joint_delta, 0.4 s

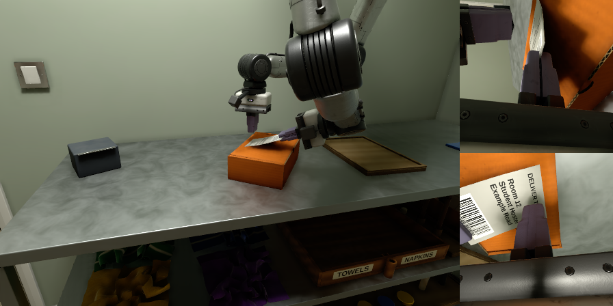R joints 18 2 -81 90 18 -92 -41, 225 105 125, 0 -1 -100, 85 52 0, 0. L joints -24 6 -61 83 -86 -89 24, 140 55 112, 80 48 -37, -32 -19 -93, 0. Torso joints 698. Base. Camera -359 606 347, 76 -54 -37, -58 -81 0

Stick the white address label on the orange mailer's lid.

R491494493435491561489500 L507487501454500504531500 B500500500
